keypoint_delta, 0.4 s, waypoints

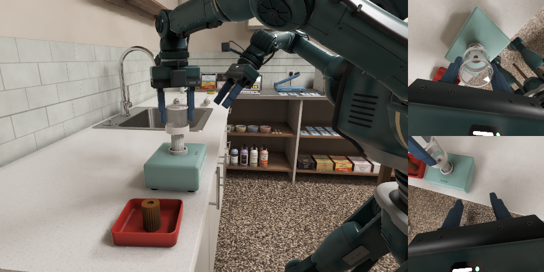R 53 125 765, -58 79 -19, -32 0 95, 56. L -68 138 627, 1 100 0, 95 -1 31, 57. Camera 302, 0 29 96, 100 1 0

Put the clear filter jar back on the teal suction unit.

R499500500501501499501501499 L500540500491500497509500503
